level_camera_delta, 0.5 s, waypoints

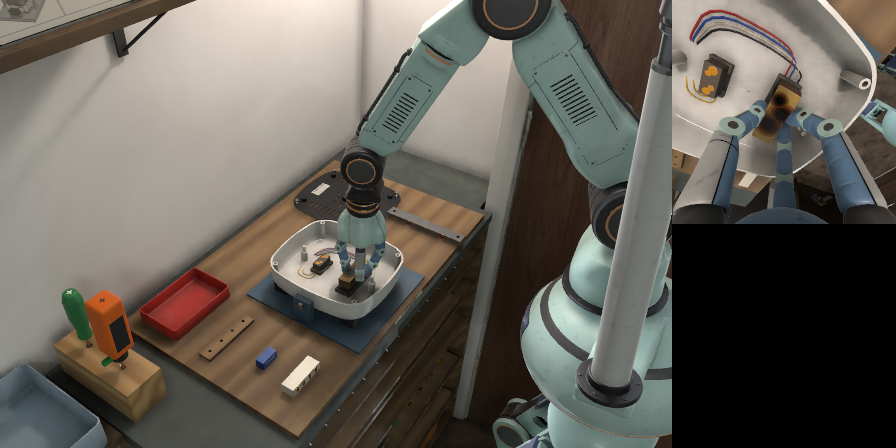R 45 807 894, -1 100 0, 82 1 -57, 18, tips 0 -30 155, 9 5 147, -8 5 148. Base. Camera 892, 0 61 79, 100 0 0

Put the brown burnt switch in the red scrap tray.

R446460489500527504485t500527492i498481494m501482495 B500500500
